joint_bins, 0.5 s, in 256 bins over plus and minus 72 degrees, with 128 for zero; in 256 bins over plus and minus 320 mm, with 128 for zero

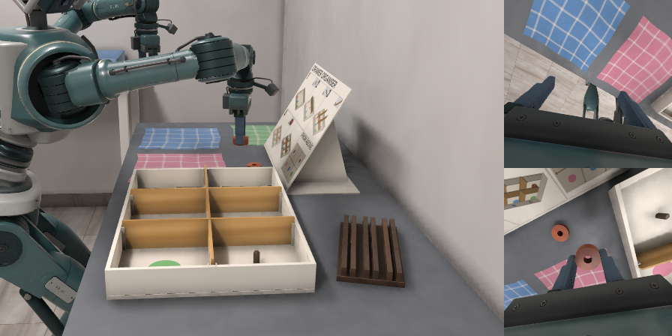R joints 104 30 -104 92 -78 82 89, 492 -117 912, 1 1 -100, -49 -87 -1, 40. L joints 125 60 -100 123 -65 98 -117, 345 234 1025, 0 0 -100, 0 -100 0, 110. Torso joints 315. Base. Camera -98 -1457 1321, 40 86 -32, 91 -42 2

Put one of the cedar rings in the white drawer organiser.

135 168 121 158 123 129 118 79 128 128 128 128 128 128 128 255 128 128 128 128
